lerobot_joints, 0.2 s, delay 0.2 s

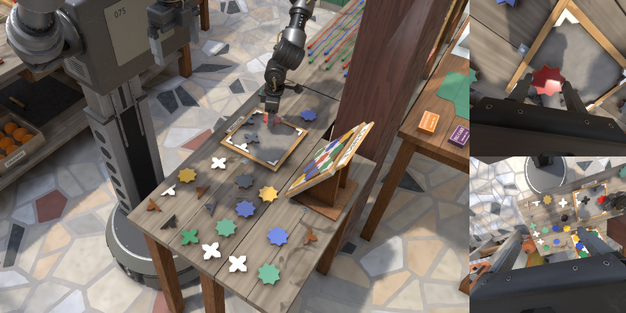R joints 138 11 -86 124 -69 45 -146, 313 -46 1332, 0 0 -100, 0 100 0, 110. L joints 74 50 -116 117 -60 -26 0, 362 328 865, 0 0 -100, 46 -89 0, 60. Torso joints 865. Base. Camera 944 -603 1879, -42 51 -75, 78 63 0
{"right_j1.pos": 137.9, "right_j2.pos": 11.0, "right_j3.pos": -85.6, "right_j4.pos": 124.2, "right_j5.pos": -69.2, "right_j6.pos": 45.3, "right_j7.pos": -146.1, "right_grip.pos": 100, "left_j1.pos": 73.9, "left_j2.pos": 49.8, "left_j3.pos": -115.7, "left_j4.pos": 117.2, "left_j5.pos": -59.7, "left_j6.pos": -25.8, "left_j7.pos": 0.4, "left_grip.pos": 54, "t1.pos": 864.7, "forward.pos": 0.0, "left.pos": 0.0, "turn_left.pos": 0.0}

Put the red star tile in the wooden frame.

{"right_j1.pos": 137.8, "right_j2.pos": 10.9, "right_j3.pos": -85.6, "right_j4.pos": 124.2, "right_j5.pos": -69.1, "right_j6.pos": 45.2, "right_j7.pos": -146.0, "right_grip.pos": 100, "left_j1.pos": 71.7, "left_j2.pos": 40.3, "left_j3.pos": -115.0, "left_j4.pos": 113.5, "left_j5.pos": -60.6, "left_j6.pos": -26.8, "left_j7.pos": 6.3, "left_grip.pos": 44, "t1.pos": 864.9, "forward.pos": 0.0, "left.pos": 0.0, "turn_left.pos": 0.0}
